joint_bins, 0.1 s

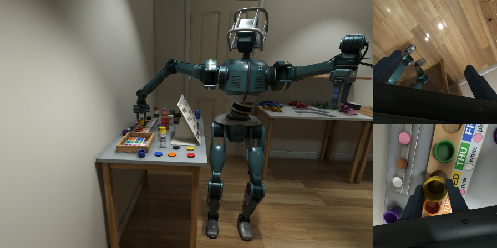R joints 75 133 -124 82 -89 49 -76, -105 -705 865, -23 -13 -96, -45 89 -1, 38. L joints 110 41 -95 76 102 -102 -100, 533 270 1161, 0 1 -100, 71 -71 0, 110. Torso joints 445. Base. Camera 1358 -257 1299, -95 -7 -29, -8 100 2

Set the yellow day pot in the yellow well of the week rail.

131 126 124 125 129 127 128 80 128 128 128 128 128 128 128 255 128 128 128 128
